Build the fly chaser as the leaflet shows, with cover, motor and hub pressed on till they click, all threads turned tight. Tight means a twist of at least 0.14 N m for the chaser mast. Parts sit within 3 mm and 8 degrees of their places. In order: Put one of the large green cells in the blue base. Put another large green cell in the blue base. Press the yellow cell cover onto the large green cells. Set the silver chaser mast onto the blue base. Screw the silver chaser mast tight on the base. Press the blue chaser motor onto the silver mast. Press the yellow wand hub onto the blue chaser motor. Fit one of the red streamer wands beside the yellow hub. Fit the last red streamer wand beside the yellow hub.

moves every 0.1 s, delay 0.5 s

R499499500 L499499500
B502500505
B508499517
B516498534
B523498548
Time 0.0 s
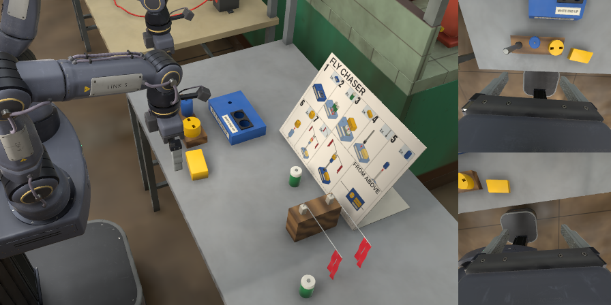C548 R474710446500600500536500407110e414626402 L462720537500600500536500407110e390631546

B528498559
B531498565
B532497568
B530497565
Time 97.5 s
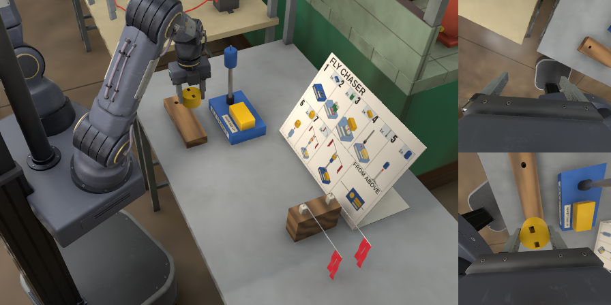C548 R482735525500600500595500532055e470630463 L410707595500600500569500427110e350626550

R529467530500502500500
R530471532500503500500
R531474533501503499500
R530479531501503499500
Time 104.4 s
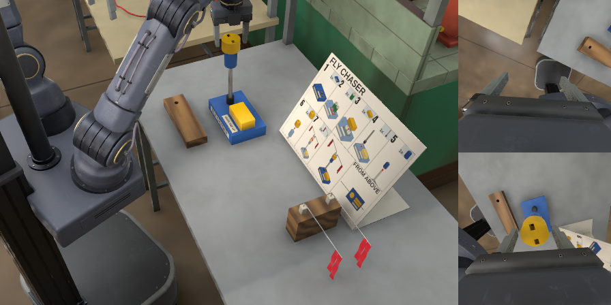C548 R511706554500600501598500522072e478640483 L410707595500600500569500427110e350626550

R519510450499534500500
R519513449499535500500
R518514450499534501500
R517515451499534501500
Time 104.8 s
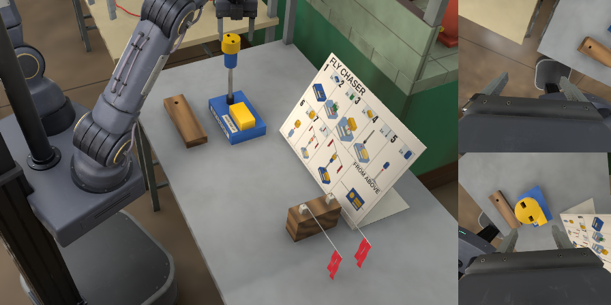C548 R516700541500600500600500490061e476635474 L410707595500600500569500427110e350626550

R518515451499534500500
R518516450500534500500
R518515450500534500500
R518515450499534501500
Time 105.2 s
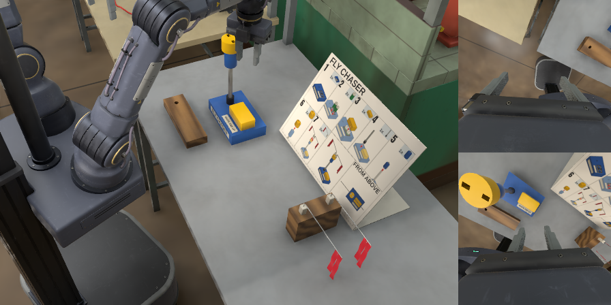C548 R524705519499600499581500442040e474631462 L410707595500600500569500427110e350626550

R517515451499534501500
R517515451500534500500
R518515450500534500500
R518515451500533501500
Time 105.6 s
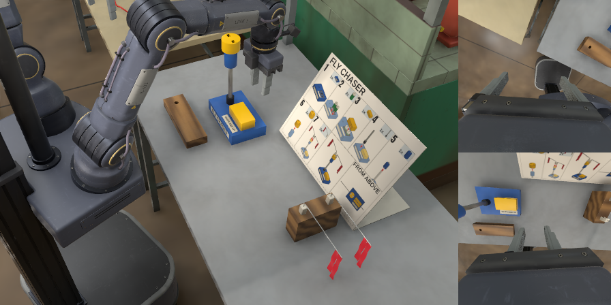C548 R532712498498600499542500409040e473630454 L410707595500600500569500427110e350626550

R518516451500534501500
R518516451500534500500
R518515453500533500500
R518517452500534500500
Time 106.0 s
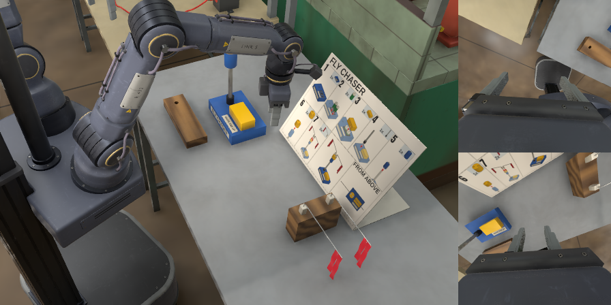C548 R539719477496600500492500400040e474631450 L410707595500600500569500427110e350626550

R518518453500533500500
R516519456500530500500
R514521461500527500500
R509520473500519499500
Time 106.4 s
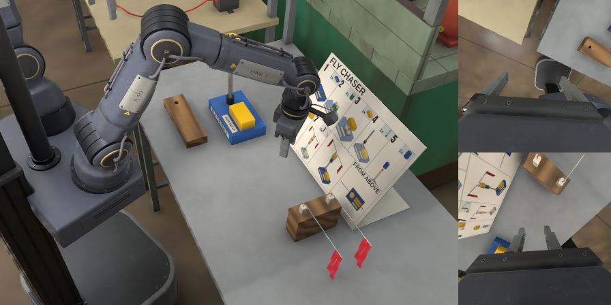C548 R547727456496600503444500417040e480634449 L410707595500600500569500427110e350626550

R505517483500511499500
R502509493500505500500
R500503498
hold
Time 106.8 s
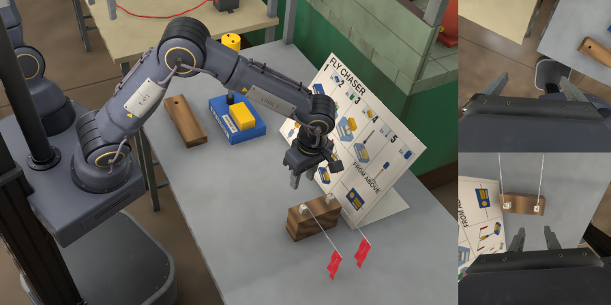C548 R555735437496600505413499451040e489641448 L410707594500600500569500427110e350626550

hold
hold
hold
R499498501
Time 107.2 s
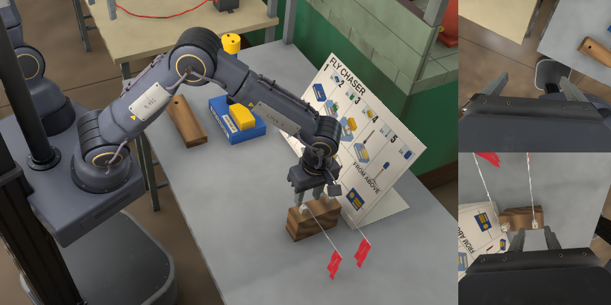C548 R557741433497600505408499461040e492644447 L410707594500600500569500427110e350626550

hold
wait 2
R498499500
hold
hold
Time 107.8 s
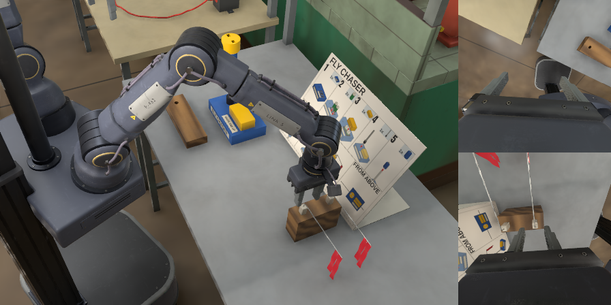C548 R556740433497600505408499461040e492643447 L410707594500600500569500427110e350626550

hold
R498507500500499499500
R497516501
R497522501
R498523501501500500500
R499520501
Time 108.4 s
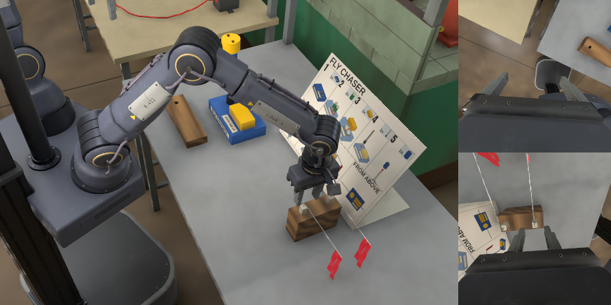C548 R556740433497600505408499461040e492643447 L410707594500600500569500427110e350626550

R499517501
R498509501
hold
R499499500
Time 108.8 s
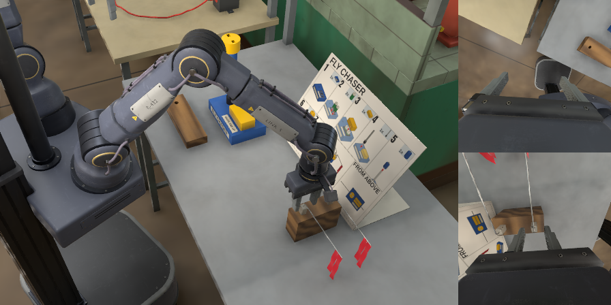C548 R556749433498600505408500460040e494646448 L410707595500600500569500427110e350626550

R499499500500500500460
hold
hold
hold
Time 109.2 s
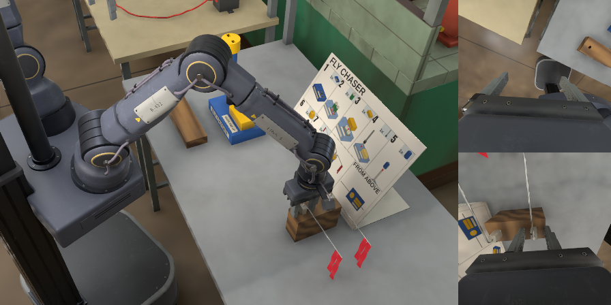C548 R555754434498600506408500460040e496648448 L410707594500600500569500427110e350626550

hold
hold
hold
hold
hold
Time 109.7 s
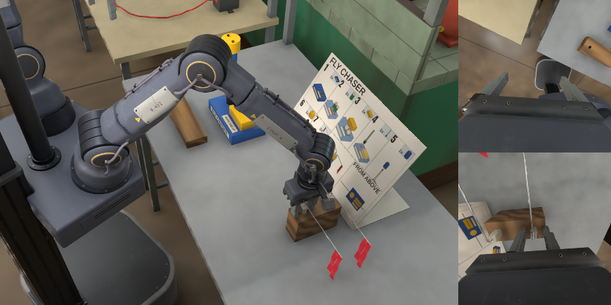C548 R555754434498600506408500460022e496648448 L410707594500600500569500427110e350626550

hold
R499487499
R499475501
R496469507
R493469514
R490471523
R488474529499500500500
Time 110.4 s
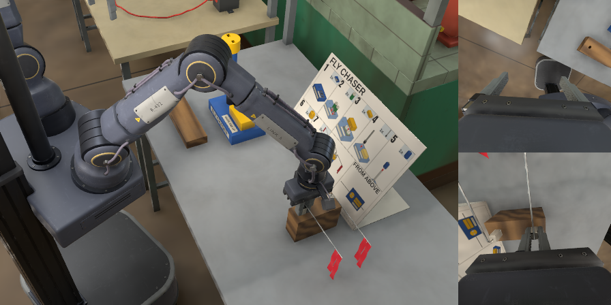C548 R555753434498600506409500460013e496647448 L410707594500600500569500427110e350626550

R485476537
R483475543
R481476545500500499500
R481478546
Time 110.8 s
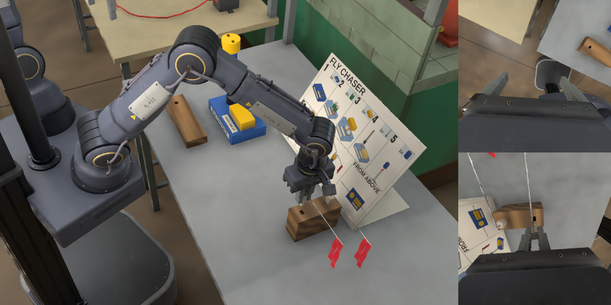C548 R554740438498600506408500460013e488640449 L410707594500600500569500427110e350626550

R481478547499500500500
R482478547
R481478548
R481478547
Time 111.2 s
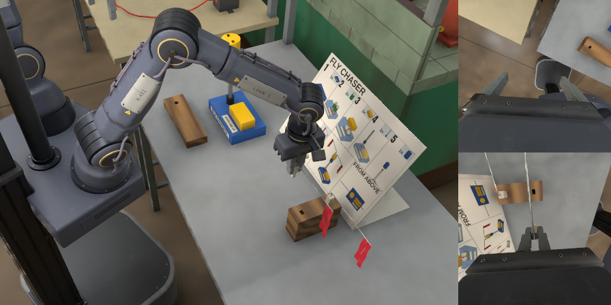C548 R548730455498600505408500460013e478633452 L410707595500600500569500427110e350626550

R481479547500500500500
R481479546
R481479547
R481478547499500500500
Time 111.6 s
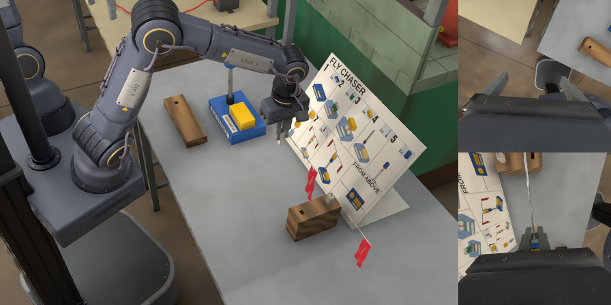C548 R540721476499600503408500460013e471629454 L410707595500600500569500427110e350626550

R481478547
R481478547
R481479547500500499500
R481479547
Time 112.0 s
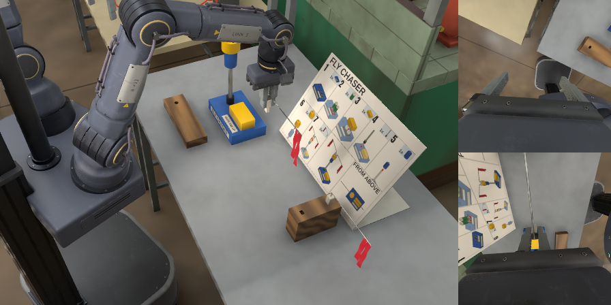C548 R532711496499600503408500460013e468628458 L410707595500600500569500427110e350626550

R481479547
R482481546499500500500
R482485545
R483489543
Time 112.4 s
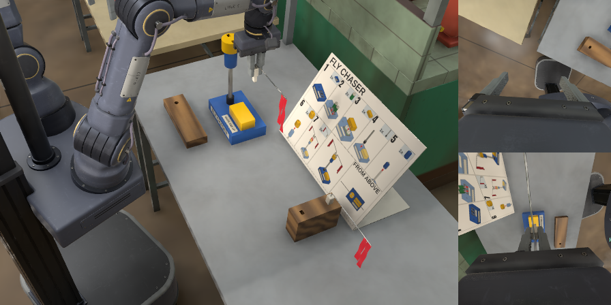C548 R524702517499600502408500460013e466628467 L410707595500600500569500427110e350626550

R487497531
R491504521
R495505509
R499501502
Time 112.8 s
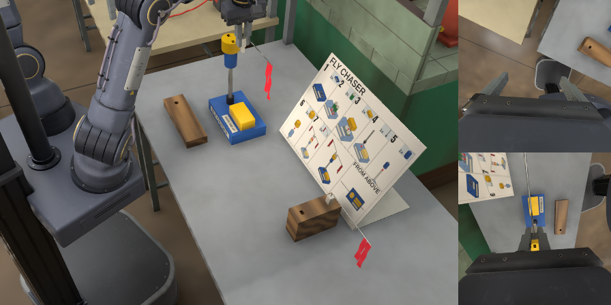C548 R517694538500600500408500460013e465632481 L410707595500600500569500427110e350626550

hold
hold
hold
hold
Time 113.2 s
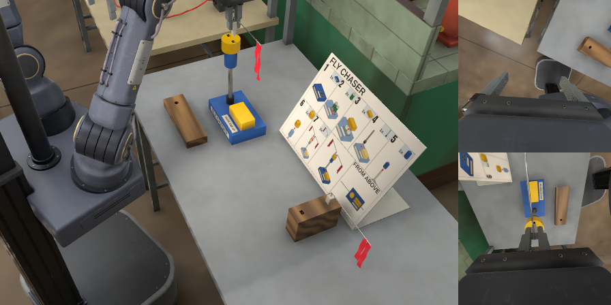C548 R512693550500600500408500460013e464635488 L410707595500600500569500427110e350626550

R500500498
R500500497
hold
hold
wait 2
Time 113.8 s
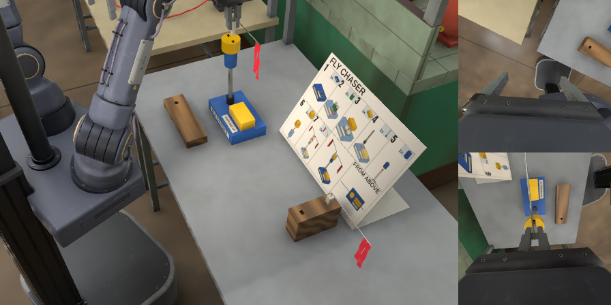C548 R512694551500600500408500460013e464635488 L410707595500600500569500427110e350626550

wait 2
R500504499
R501509500501499500500
R501511500
R500510499
R499509499
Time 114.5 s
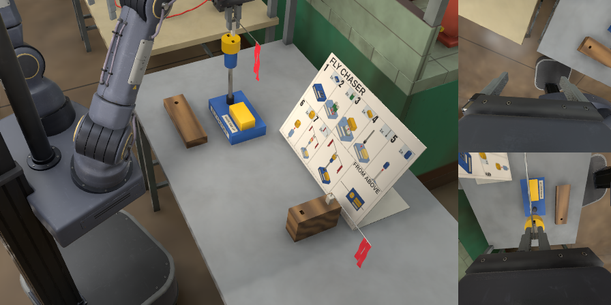C548 R512694550500600500408500460013e464635487 L410707595500600500569500427110e350626550

R499508499
R500508499
R500508499
hold
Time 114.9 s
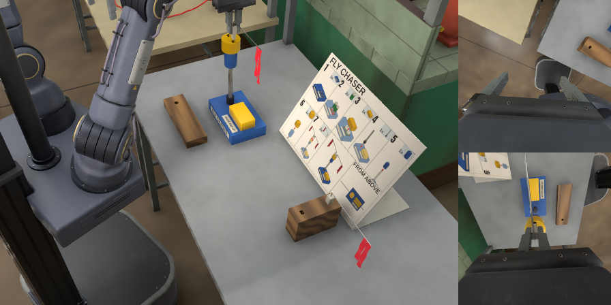C548 R512698551500600501409500459013e465635488 L410707595500600500569500427110e350626550

hold
hold
R500511498
R499517498
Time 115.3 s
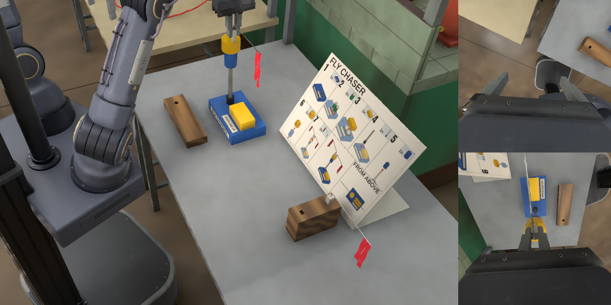C548 R512700551500600502409501459013e465635488 L410707595500600500569500427110e350626550

R499520499
R500521499
R500517498
R499513498
R500508499
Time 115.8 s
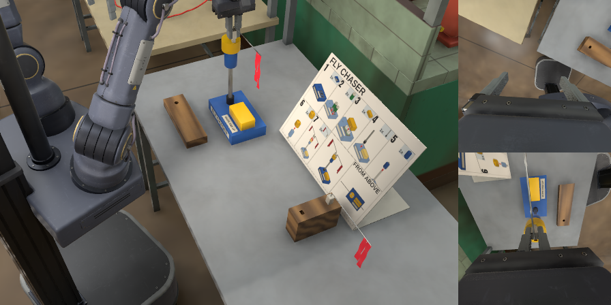C548 R512702550501600502409501459013e465635488 L410707595500600500569500427110e350626550

R500502499
R500501499
hold
R499501498
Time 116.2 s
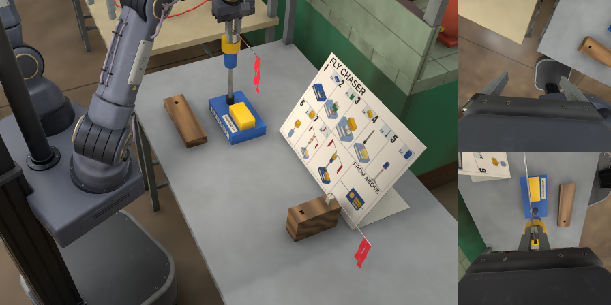C548 R512704550501600502409502459013e465635488 L410707595500600500569500427110e350626550

hold
R499501498500500501521
hold
hold
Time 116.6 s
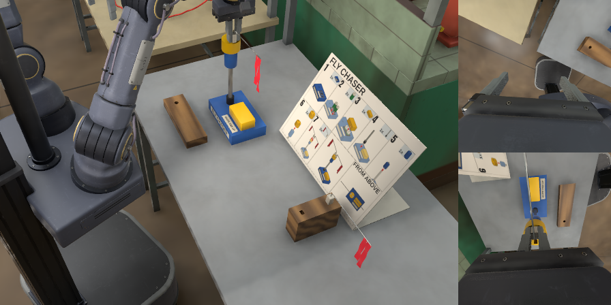C548 R512704551500600501409501459013e465635488 L410707595500600500569500428110e350626550

R500500499
hold
hold
hold
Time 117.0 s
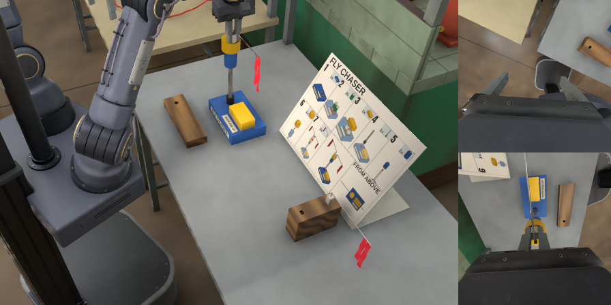C548 R512704550500600501409500459021e465635488 L410707595500600500569500427110e350626550

hold
R499488499
R499475499
R500467497
R502464495
R504464491
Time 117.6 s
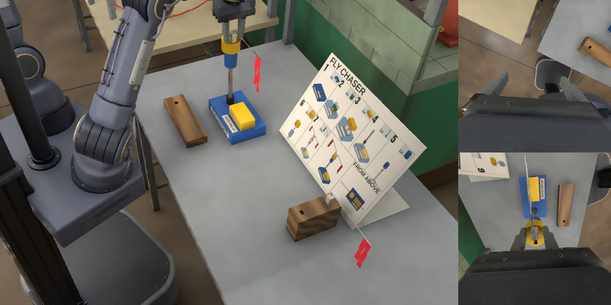C548 R512704551499600501409500459034e465635488 L410707595500600500569500427110e350626550

R507466486500500500506
R512471478
R516478471
R520489463
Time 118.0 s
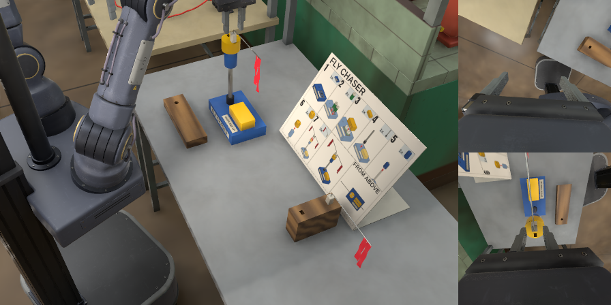C548 R513692550499600501409500459034e465635487 L410707595500600500569500427110e350626550

R524498455
R526506452501501500500
R526512454
R525515455
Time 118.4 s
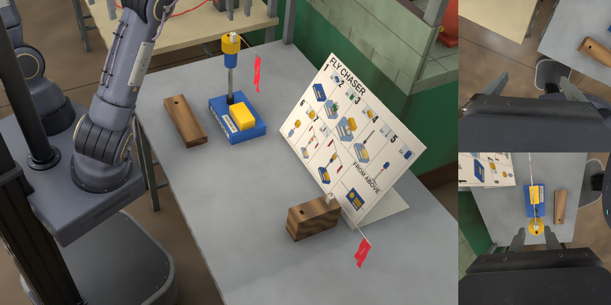C548 R518679541499600501409500459040e466633483 L410707595500600500569500427110e350626550

R525516454
R525516454500500500500
R525515454
R525516454
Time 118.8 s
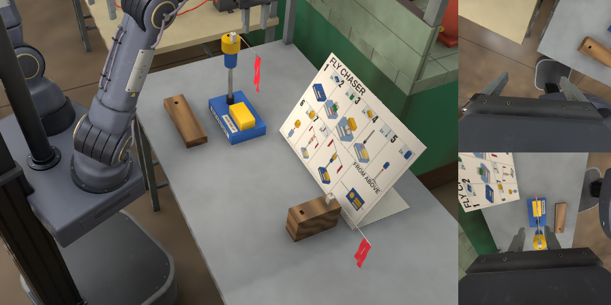C548 R528681522499600503408500460040e468630471 L410707595500600500569500427110e350626550

R525516454501500500500
R525516454
R525515456
R525515456500500500500
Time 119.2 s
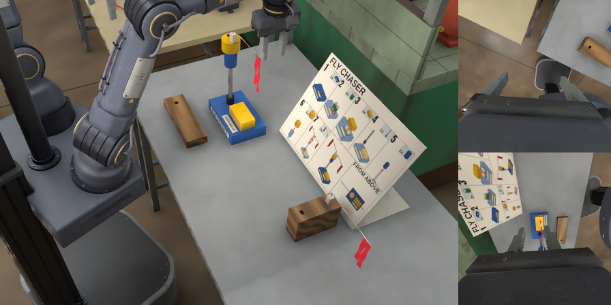C548 R539689503499600503408500460040e471630463 L410707595500600500569500427110e350626550

R525516454
R524516455
R524517456
R523521458501500500500
